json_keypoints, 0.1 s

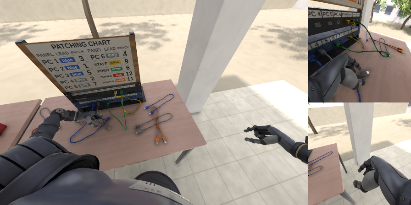R 449 -336 992, 9 64 -77, 99 -14 0, 17, tips 15 25 124, 15 69 126, 6 43 74, -10 40 66, -22 39 60. L 329 467 845, -16 -68 -72, -97 23 0, 17, tips 15 -24 125, 15 -69 126, 7 -43 74, -10 -40 66, -22 -39 60. Base. Head 18 50. Camera 123 24 1462, 61 20 -76, 31 -95 0
{"right": {"points": [437.6, -412.3, 1083.8, 430.5, -333.3, 992.0, 466.7, -338.5, 991.9], "thumb": [14.9, 24.6, 124.3], "index": [15.4, 68.8, 125.7], "middle": [6.3, 43.5, 74.3], "ring": [-9.9, 40.4, 66.1], "little": [-21.6, 39.3, 59.8]}, "left": {"points": [348.1, 548.1, 931.3, 311.4, 471.0, 845.0, 347.2, 462.7, 845.0], "thumb": [15.2, -24.4, 124.6], "index": [15.1, -69.3, 125.5], "middle": [6.7, -43.0, 73.6], "ring": [-9.7, -40.1, 66.3], "little": [-21.5, -39.0, 59.7]}, "base": [0.0, 0.0, 0.000], "head": [0.318, 0.869]}

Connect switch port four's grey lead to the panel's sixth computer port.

{"right": {"points": [437.7, -412.3, 1083.8, 430.6, -333.3, 991.9, 466.7, -338.5, 991.9], "thumb": [14.7, 24.5, 124.3], "index": [15.3, 69.2, 125.7], "middle": [6.2, 43.5, 74.3], "little": [-21.4, 39.3, 59.9]}, "left": {"points": [349.6, 544.0, 927.3, 313.2, 466.8, 841.0, 348.8, 458.6, 841.0], "thumb": [15.2, -24.2, 124.6], "index": [15.2, -69.6, 125.5], "middle": [6.6, -43.2, 73.8], "ring": [-9.7, -40.4, 66.1], "little": [-21.1, -39.1, 58.9]}}
